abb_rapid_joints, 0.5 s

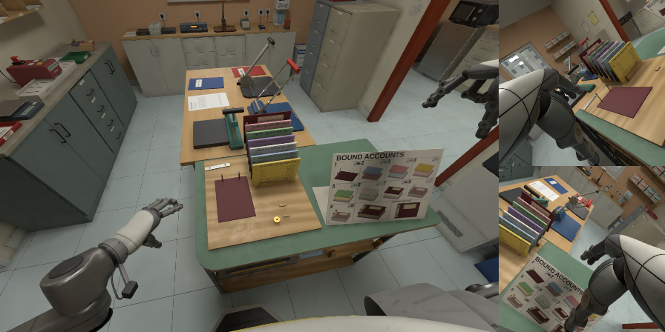R joints -18 81 54 130 89 -90 29, 412 -528 1363, 0 0 -100, 100 0 0, 104, tips 9 -10 133, 26 112 135, 7 113 135, -11 43 71. L joints -1 65 -52 141 -24 -39 68, 415 180 1063, 39 -23 -89, -76 46 -45, 104, tips 9 10 133, 25 -112 135, 6 -113 135, -11 -113 131. Torso joints 907. Base. Head -10 48. Camera 130 -15 1604, 66 -12 -74, -17 -98 0
T_ROB_R: MoveAbsJ [-18.5,81.3,54.0,130.2,88.9,-90.4,29.4], vmax, fine, tool0;
T_ROB_R: g_MoveTo 103.7;
T_ROB_R: Set_thumb [8.8,-10.1,133.0];
T_ROB_R: Set_index [25.8,112.2,134.9];
T_ROB_R: Set_middle [6.5,112.7,135.3];
T_ROB_R: Set_ring [-10.8,43.2,71.5];
T_ROB_L: MoveAbsJ [-1.2,65.3,-52.4,141.3,-24.4,-39.0,68.1], vmax, fine, tool0;
T_ROB_L: g_MoveTo 103.7;
T_ROB_L: Set_thumb [8.8,9.9,133.1];
T_ROB_L: Set_index [24.9,-112.4,134.9];
T_ROB_L: Set_middle [6.5,-112.6,135.3];
T_ROB_L: Set_ring [-11.3,-113.2,131.3];
Set_torso [906.7];
Set_base [0.0,0.0,0.0];
Set_head [-10.0,48.0];

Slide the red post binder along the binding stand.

T_ROB_R: MoveAbsJ [-9.4,76.7,42.8,127.8,84.4,-90.4,31.3], vmax, fine, tool0;
T_ROB_R: Set_thumb [8.8,-9.9,133.1];
T_ROB_R: Set_index [25.9,112.2,134.9];
T_ROB_R: Set_ring [-10.8,43.1,71.4];
T_ROB_L: MoveAbsJ [-1.1,65.4,-52.4,141.3,-24.3,-39.0,68.1], vmax, fine, tool0;
Set_base [0.0,-0.1,0.0];
Set_head [-10.1,47.9];
